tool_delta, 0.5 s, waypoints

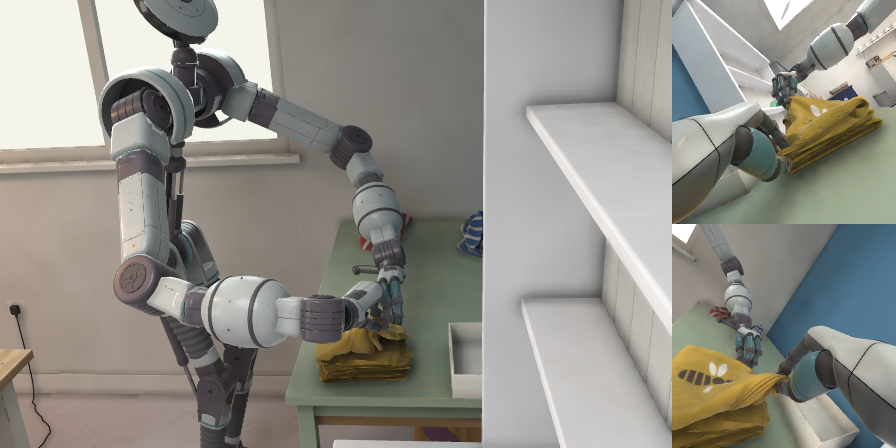R 41 748 1353, 32 84 44, 49 -55 68, 0, tips 23 53 153, 31 70 156, 4 59 154. L 84 859 1563, 2 72 -70, -3 70 72, 10, tips 22 -52 152, 30 -83 155, 6 -80 155. Base. Camera 1685, -2 35 94, 100 7 0

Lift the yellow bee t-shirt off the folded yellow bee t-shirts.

R499500500t502530486i497477490m502492495 L498500497499500500490t500495499i500506499m500503499 B500500500
